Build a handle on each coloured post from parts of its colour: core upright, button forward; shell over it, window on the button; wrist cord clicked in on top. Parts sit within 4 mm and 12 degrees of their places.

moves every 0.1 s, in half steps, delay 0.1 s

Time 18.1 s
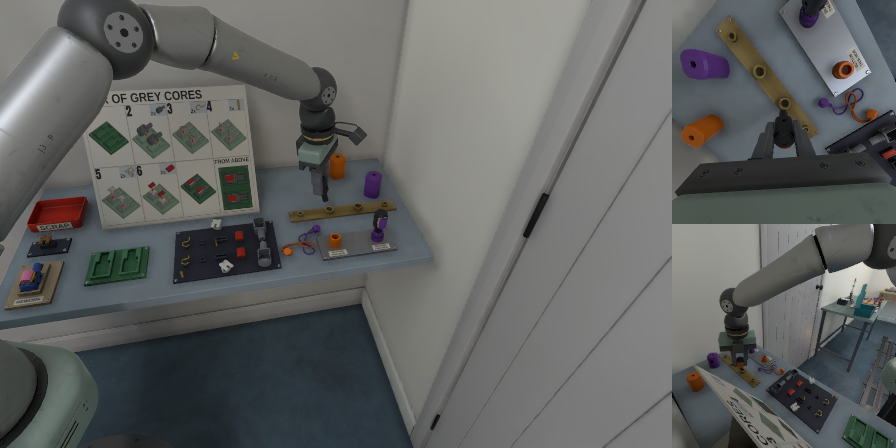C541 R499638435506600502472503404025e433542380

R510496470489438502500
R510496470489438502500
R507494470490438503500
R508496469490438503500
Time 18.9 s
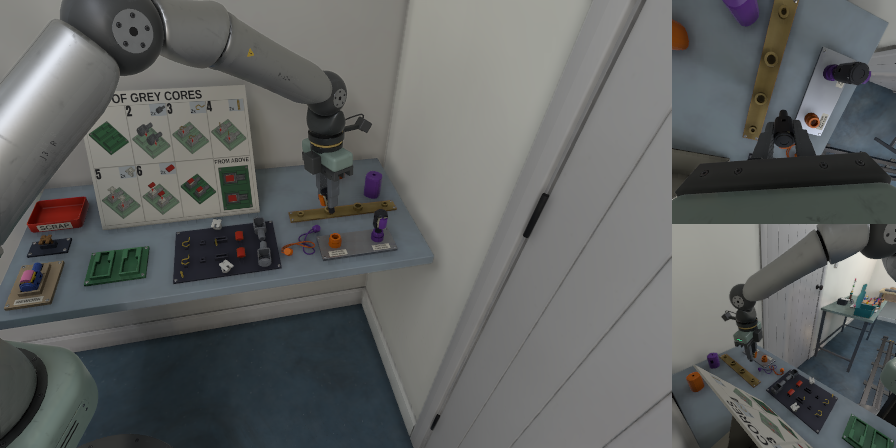C541 R502636422506600492559490420025e440537372

R508500469490438507500
R510502470490440507500
R510500470491440509500
R508500469490438510500
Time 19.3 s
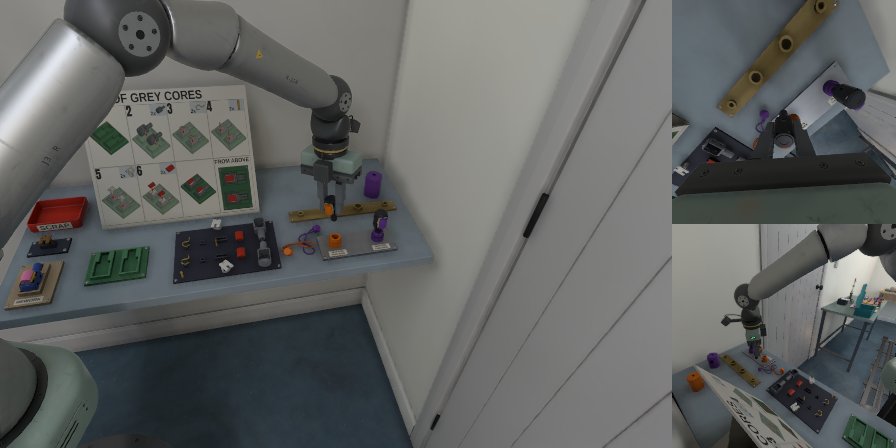C541 R504636415506599487590489457025e443536367

R508502469490438510500
R508504471490440510500
R509502474491448509500
R505502479494458508500
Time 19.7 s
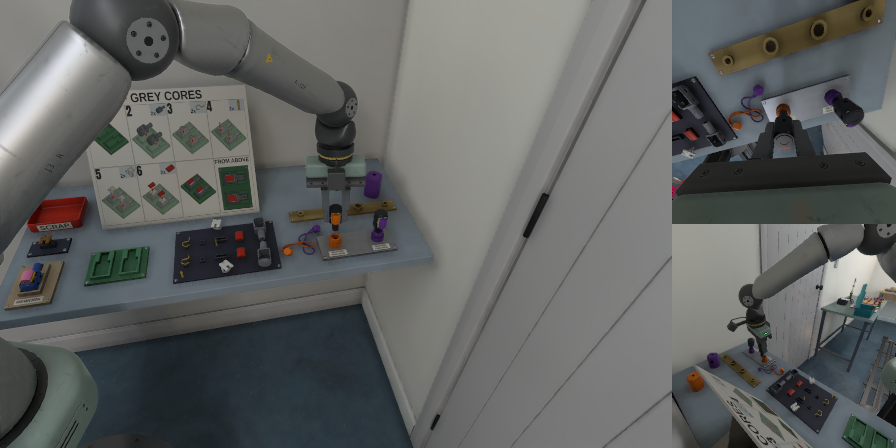C541 R507637408505598482600497509025e447535363

R504502488496476505500
hold
hold
hold
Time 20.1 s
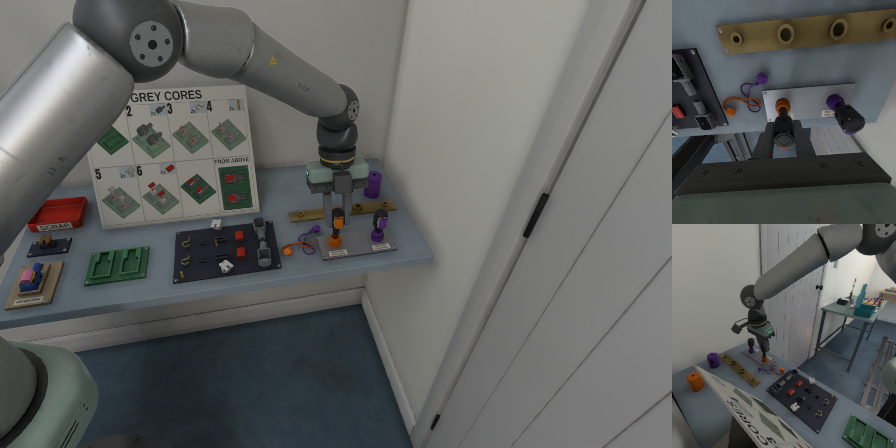C541 R507637406505598480597500524025e449535362

R500508500
R500518500
R500522500
R500518500
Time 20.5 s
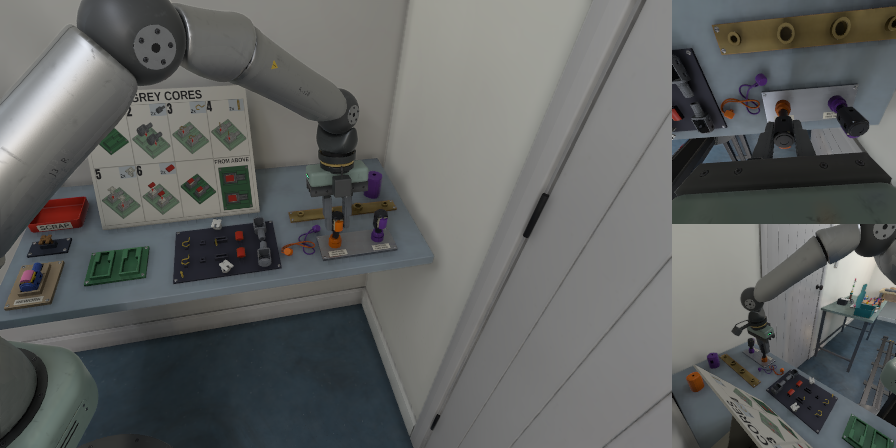C541 R507639406505598480597500524025e449536362

R500512500
hold
hold
R500502500500500500516
hold
